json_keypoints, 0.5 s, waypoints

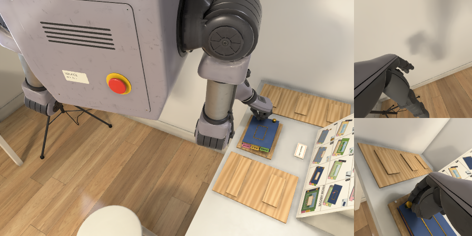R 435 -342 781, 1 -6 -100, 34 -94 6, 0, tips 6 43 121, 21 56 123, 5 56 123, -12 43 56, -28 40 51. L 487 385 892, 0 0 -100, -100 0 0, 96, tips 15 12 123, 26 -105 124, 5 -106 125, -16 -106 122, -40 -102 103. Base. Camera -405 -270 1619, 65 23 -73, 29 -96 -5
{"right": {"points": [433.7, -335.0, 900.8, 432.1, -332.2, 780.5, 438.9, -351.0, 781.6], "thumb": [6.0, 43.0, 120.8], "index": [21.3, 55.8, 123.4], "middle": [5.0, 55.8, 123.1], "ring": [-11.8, 42.7, 55.7], "little": [-27.7, 39.9, 51.3]}, "left": {"points": [486.3, 385.3, 1012.4, 428.5, 385.1, 892.2, 544.5, 385.2, 892.5], "thumb": [15.0, 12.0, 123.1], "index": [25.9, -105.5, 124.4], "middle": [5.0, -106.2, 125.3], "ring": [-16.1, -106.3, 121.7], "little": [-39.7, -102.0, 103.2]}, "base": [0.0, 0.0, 0.000]}

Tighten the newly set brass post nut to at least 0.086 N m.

{"right": {"points": [435.8, -332.3, 900.7, 430.4, -318.1, 779.7, 444.2, -358.2, 781.9], "thumb": [10.1, 26.4, 123.2], "index": [22.5, 67.0, 124.5], "middle": [5.0, 65.6, 124.8], "ring": [-11.8, 41.2, 60.2], "little": [-27.7, 38.9, 54.3]}, "left": {"points": [486.8, 386.1, 1012.7, 429.0, 385.9, 892.6, 545.0, 385.9, 892.8], "index": [25.9, -105.4, 124.4]}, "base": [0.1, 0.1, 0.001]}
